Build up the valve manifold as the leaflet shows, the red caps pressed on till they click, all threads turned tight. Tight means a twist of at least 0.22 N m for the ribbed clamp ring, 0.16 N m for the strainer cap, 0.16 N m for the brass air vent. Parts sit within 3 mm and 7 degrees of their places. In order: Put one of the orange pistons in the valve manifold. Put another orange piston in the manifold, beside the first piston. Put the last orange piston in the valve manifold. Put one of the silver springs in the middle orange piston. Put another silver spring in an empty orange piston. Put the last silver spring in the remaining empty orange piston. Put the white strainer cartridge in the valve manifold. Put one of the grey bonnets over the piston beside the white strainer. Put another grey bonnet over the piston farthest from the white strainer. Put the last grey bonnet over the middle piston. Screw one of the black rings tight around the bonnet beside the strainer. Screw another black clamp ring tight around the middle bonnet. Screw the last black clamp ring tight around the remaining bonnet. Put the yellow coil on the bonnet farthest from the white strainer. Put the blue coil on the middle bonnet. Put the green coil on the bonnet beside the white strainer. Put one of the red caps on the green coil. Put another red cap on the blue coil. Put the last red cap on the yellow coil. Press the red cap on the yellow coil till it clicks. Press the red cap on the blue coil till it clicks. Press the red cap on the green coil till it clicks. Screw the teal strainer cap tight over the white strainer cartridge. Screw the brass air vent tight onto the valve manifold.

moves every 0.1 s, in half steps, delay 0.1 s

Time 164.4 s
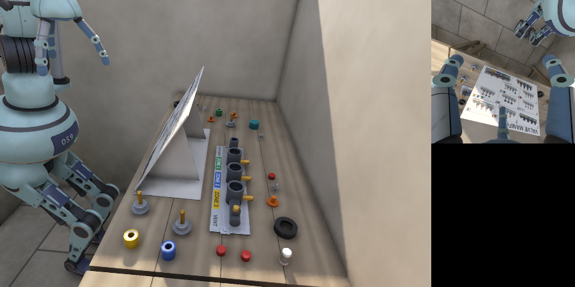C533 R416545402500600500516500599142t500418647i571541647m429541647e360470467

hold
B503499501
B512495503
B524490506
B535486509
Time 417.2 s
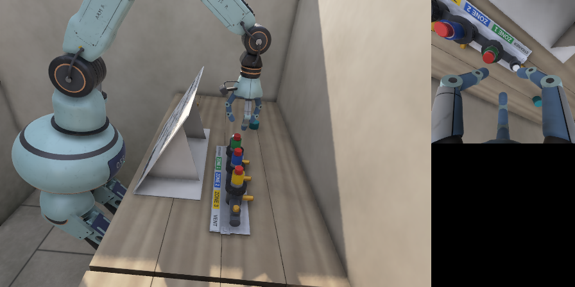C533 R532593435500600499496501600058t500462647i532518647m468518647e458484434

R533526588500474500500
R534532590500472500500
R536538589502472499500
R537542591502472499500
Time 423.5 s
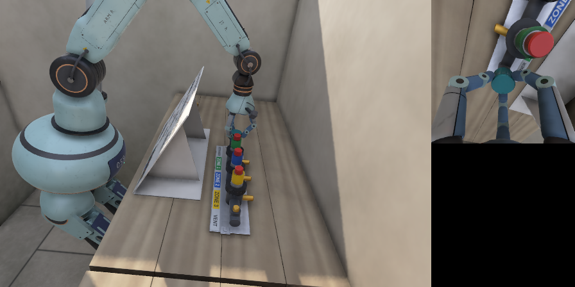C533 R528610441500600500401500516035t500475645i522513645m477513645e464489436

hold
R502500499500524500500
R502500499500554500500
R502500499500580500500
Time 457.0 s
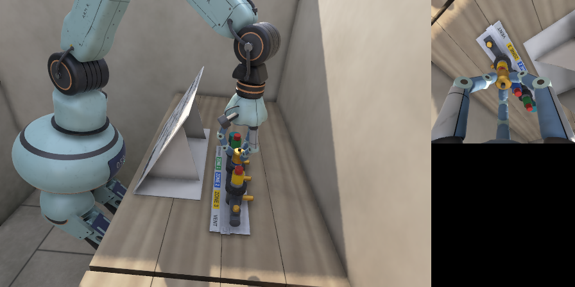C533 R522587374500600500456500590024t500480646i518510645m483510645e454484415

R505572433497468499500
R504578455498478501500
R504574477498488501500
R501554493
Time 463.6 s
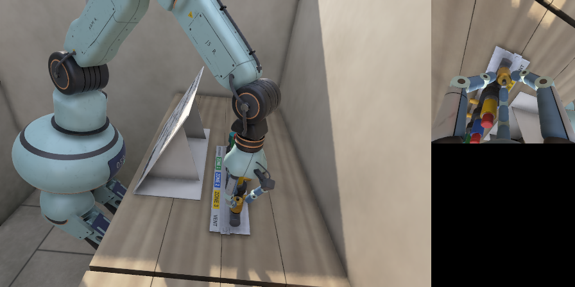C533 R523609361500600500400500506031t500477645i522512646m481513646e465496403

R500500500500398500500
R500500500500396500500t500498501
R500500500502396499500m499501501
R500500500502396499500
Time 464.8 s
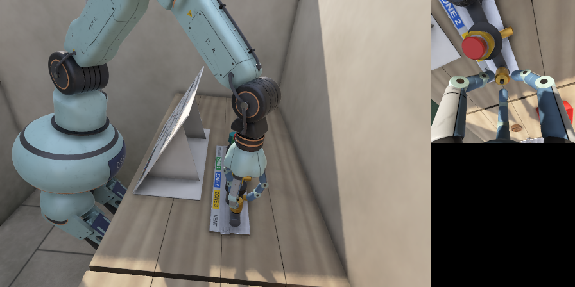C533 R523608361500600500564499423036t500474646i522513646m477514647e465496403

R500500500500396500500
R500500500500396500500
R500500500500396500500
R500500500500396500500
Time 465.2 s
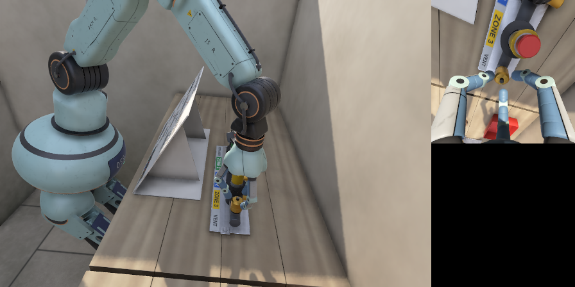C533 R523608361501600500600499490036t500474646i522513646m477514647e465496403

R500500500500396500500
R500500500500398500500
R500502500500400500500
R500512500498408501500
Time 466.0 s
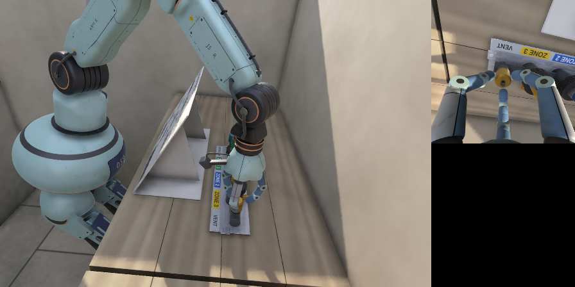C533 R523611361500600500535500594036t500474646i522513646m477514647e466497402

hold
R500500500t500504501i497498501m505497500
hold
Rt500505500i496498500m505497500
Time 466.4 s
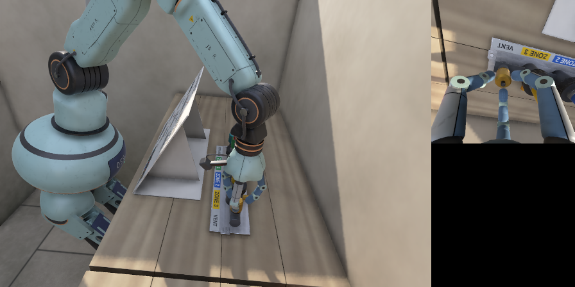C533 R523611361500600500534500594033t500476647i521512647m479513647e466497402

Rt500502499i498499499m501499499
Rt500508497i490495496m509495496
Rt500512495i486492493m513492493
R500500500500504500500t500509496i489493495m510494495
R500498500500524500500t500511495i487492493m511493494
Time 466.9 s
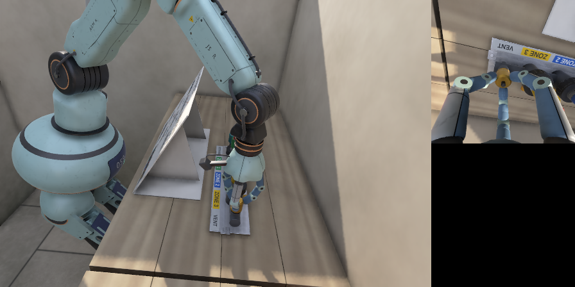C533 R523611361500600500534500594025t500479647i519511646m484510646e466497402

R500498500500550500500t500512494i485491492m513492493
R500498500500578500500t500513494i484490491m514491492
R501498502500594500500
R501498502500600500500t500514494i483490491m515491492
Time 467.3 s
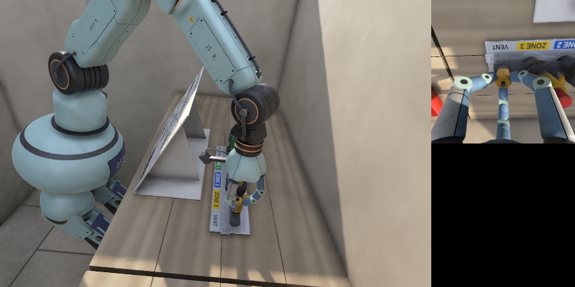C533 R523611361500600500565500576024t500479646i518511646m485509645e466497402

R501498502500602500500t500516492i481489489m517490490
R501498502500604500500t500518491i479488487m519489488
R501498502500604500500t500519490i478487486m520489487
R501498502500602500500i479487487
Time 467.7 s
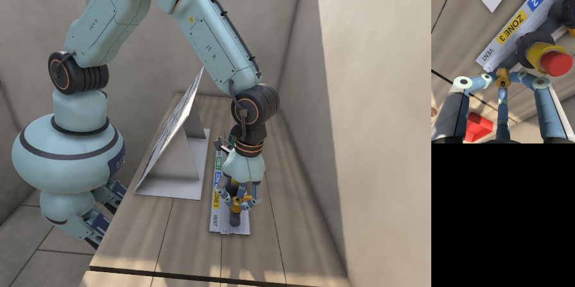C533 R523612361500600500599500511024t500479646i518510646m484509645e466497402

R501498504500604500500t500519491m521489487
R501498504499604498500
R503498503499604498500
R503498503500604500500
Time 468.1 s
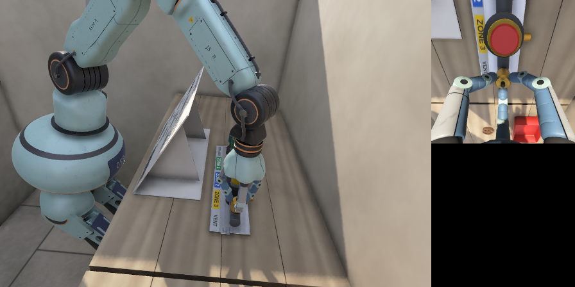C533 R522612361500600499579500439023t500479646i517511646m484509645e466497402

R503498503500602500500
R505498502499602498500
R505498502499604498500i480485487
R505498502499602498500
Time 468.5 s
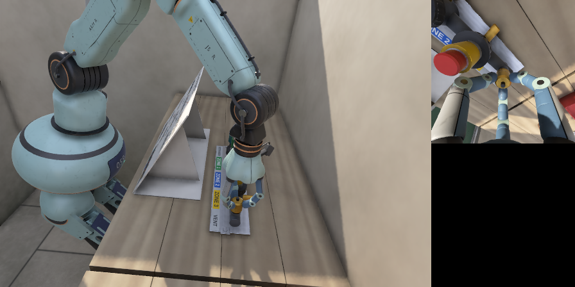C533 R522612361500600500513500401023t500480646i517511646m484509645e466497402

R507498501500602500500
R507498501500604500500
R506498500499604498500
R506498500499602498500
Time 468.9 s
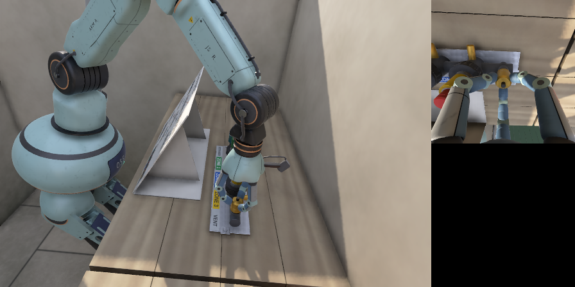C533 R522612361499600500440500420023t500480646i517511646m484510645e466497402

R506498500499602498500
R506498498498602501500
R504498499498600501500
R504498499499592498500
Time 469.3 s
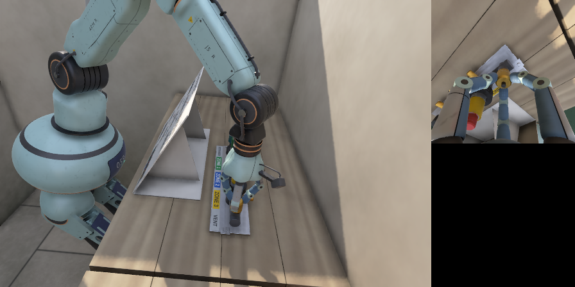C533 R522612361500600500401500483023t500481646i517511646m484510645e466497402

R504498499499576498500i480483486m521487486
R504498499500544500500
hold
hold
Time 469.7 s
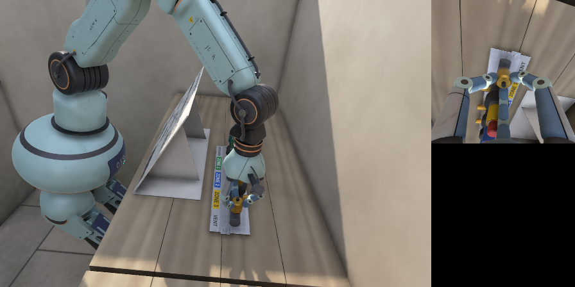C533 R523612361500600500407500536023t500481646i518511646m485510645e466497402

hold
Rt500509496i489491494m511493494
Rt500501500i499500500m501500500
R503498497499496498500t500498500i502501500m498501500
R501496497500492500500t500496500i503502500m496502500
R499488498500478500500
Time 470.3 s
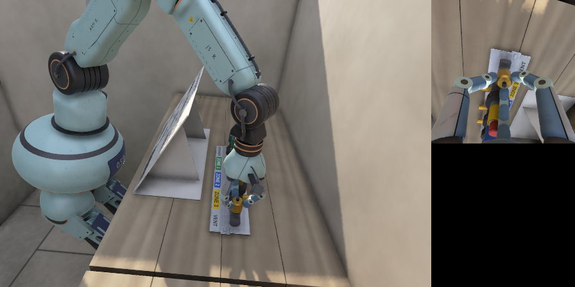C533 R523612361500600500406500535028t500479646i520513647m483512646e466497402

R500480500500458500500t500497500
R500484500500430500500t500498500i501500500m499500500
R500494500500408500500t500498500m498500500
R500500500500398500500m497500501
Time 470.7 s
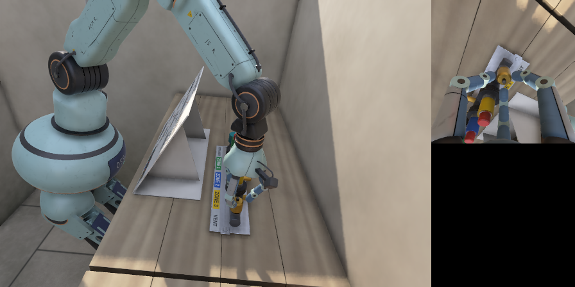C533 R523609361500600500400500496033t500476646i522513646m481513645e465496403

R500500500500396500500i501500500
R500500500500396500500t500499500
R500500500500396500500
R500500500500396500500m499500500
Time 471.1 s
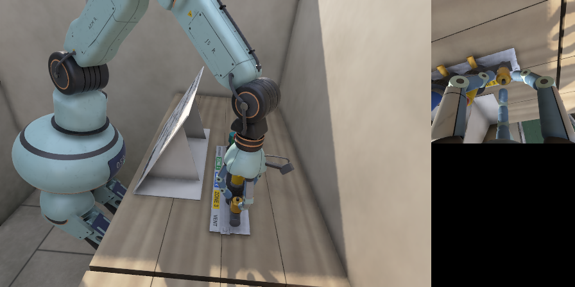C533 R523609361500600499431500428036t500474646i523513646m478513646e465496403

R500500500500396500500
R500500500500396500500
R500500500500396500500
R500500500501396502500
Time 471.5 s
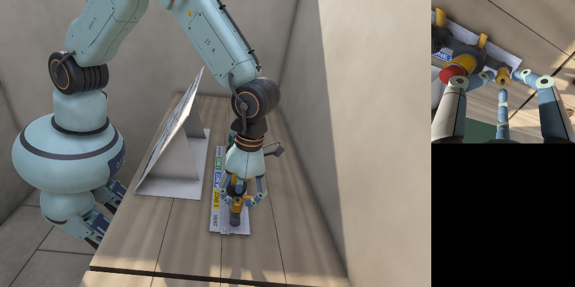C533 R523608361500600499501499400036t500474646i523513646m478513646e465496403

R500500500501396502500
R500500500500394500500
R500500500502396499500
R500500500500396500500
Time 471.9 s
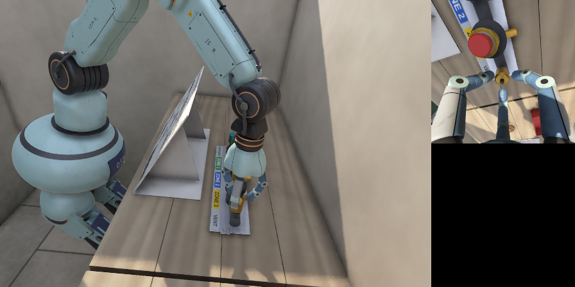C533 R523608361500600499572499430037t500474646i523513646m477513646e465496403

R500500500500396500500
R500500500500396500500
R500500500500396500500
R500500500500396500500
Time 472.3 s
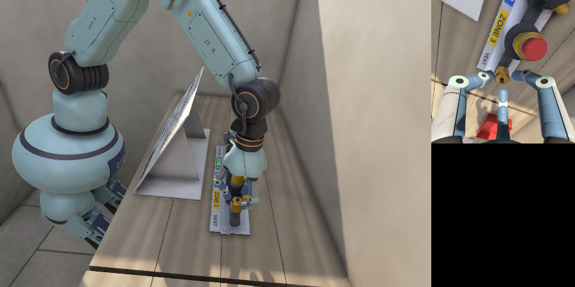C533 R523609361500600500600500500037t500474646i523513646m477513646e465496403

R500500500500396500500
R500500500500396500500
R500502500500400500500
R500512500500408500500
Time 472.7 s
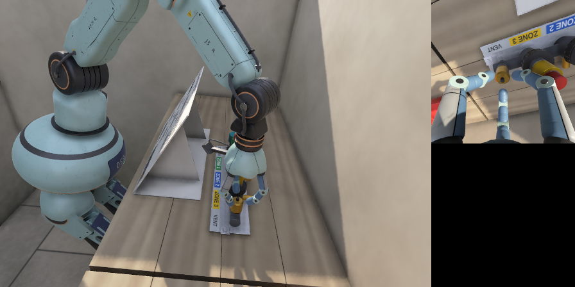C533 R523609361500600500572500570037t500474646i523513646m477513646e465496403

R500520500500426500500
R500516500500458500500
R500506500498484501500
hold
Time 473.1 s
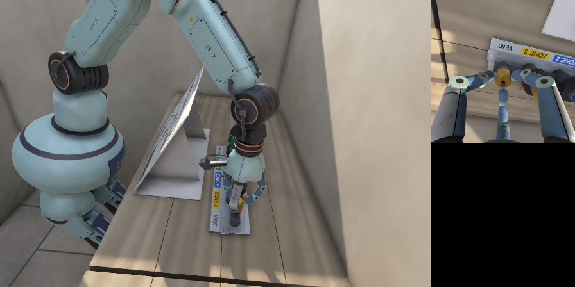C533 R523612361500600500534500594037t500474646i523513646m477513646e466497402

R500500500500500500500
hold
hold
Rt500504500i496498500m504498500
hold
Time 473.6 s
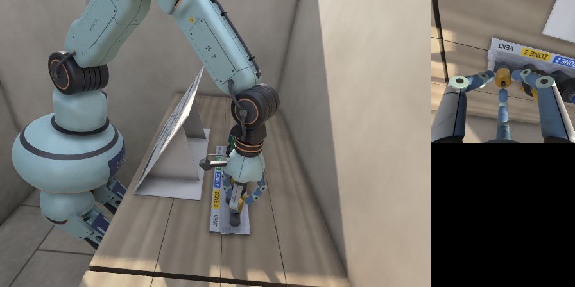C533 R523612361500600500534500594037t500474646i523513646m477513646e466497402

hold
Rt500504500i496498500m504498500
Rt500500501i499499500m501500500
Rt500505498i492495497m507496497
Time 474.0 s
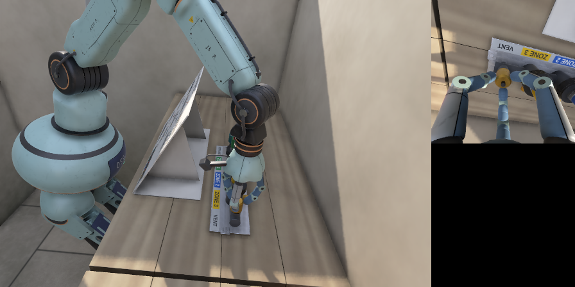C533 R523612361500600500534500594029t500477646i520512647m481511646e466497402

Rt500508496i489493494m510494495
hold
R500500500500504500500t500509496i488492494m510494495
R500498500500526500500t500511495i486491492m513493493
R500498500500550500500t500512495i485491492m513492493
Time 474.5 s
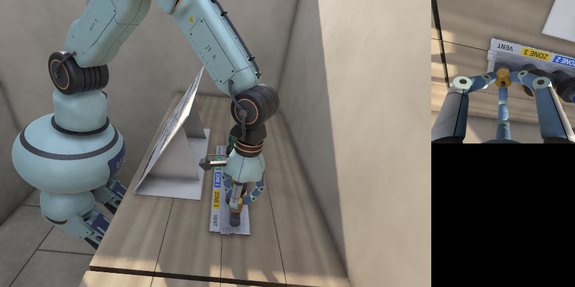C533 R523612361500600500537500593025t500479646i518511646m484509645e466497402

R500498500500576500500
R500498500500594500500
R500498500500602500500t500513494i484491491m514492492
R501498502500604500500t500515493i481489489m516491490
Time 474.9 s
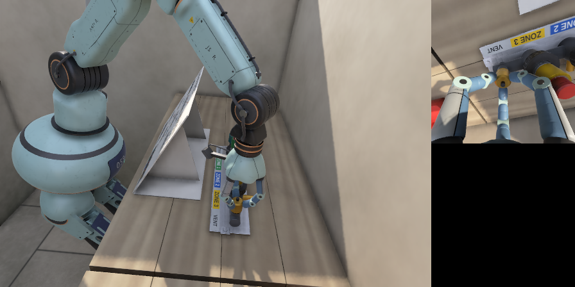C533 R523612361500600500583500556024t500479646i518510646m484509645e466497402

R501498502500602500500t500517492i479488488m518489489
R501498502500604500500t500518491i479488487m519489488
R501498502500604500500
R501498502500602500500m520490488
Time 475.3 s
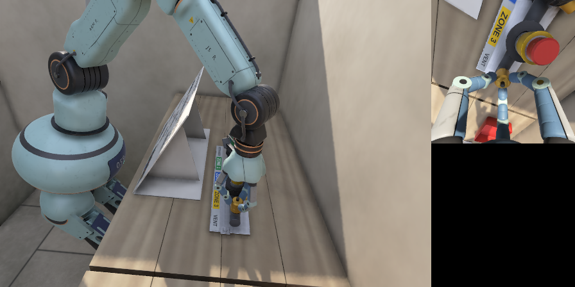C533 R523612361500600500598500482024t500479646i517510645m484508645e466497402

R501498504500602500500
R503498503499602498500
R503498503499604498500i481486488
R503498503500604500500
